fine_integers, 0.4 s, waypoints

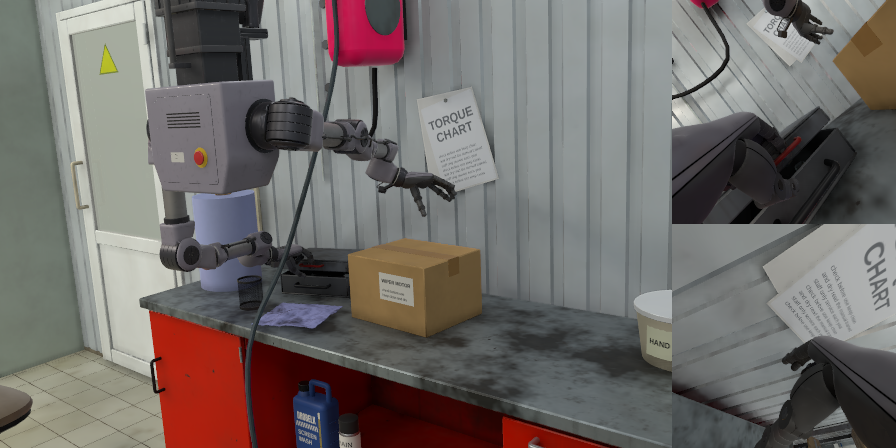R 760 -165 303, 7 -60 -79, 90 -31 32, 96, tips 15 -12 123, 26 105 124, 5 106 125, -16 106 122, -40 102 103. L 527 211 100, 57 -13 -81, -79 18 -59, 26, tips 15 -27 124, 23 -71 126, 5 -66 126, -11 -40 66, -27 -37 60. Base. Camera -1123 -1322 680, 75 63 -19, 63 -77 -7
76050,-16515,30268,21290,13651,-3722,9600,1502,-1205,12306,2592,10543,12443,500,10634,12532,-1610,10619,12174,-3972,10202,10318,52685,21101,9963,-16633,20842,-6736,2647,1512,-2702,12439,2257,-7052,12591,500,-6647,12556,-1130,-3998,6585,-2697,-3727,5969,0,0,0

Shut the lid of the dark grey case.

75962,-16526,30217,21287,13652,-3730,9600,1499,-1201,12307,2591,10539,12445,500,10631,12533,-1610,10615,12175,-3972,10200,10320,49553,20878,9272,-16653,20993,-6735,2427,1510,-2749,12436,2058,-5115,11992,500,-8142,12822,-1153,-4017,6571,-2748,-3716,5979,9,4,0
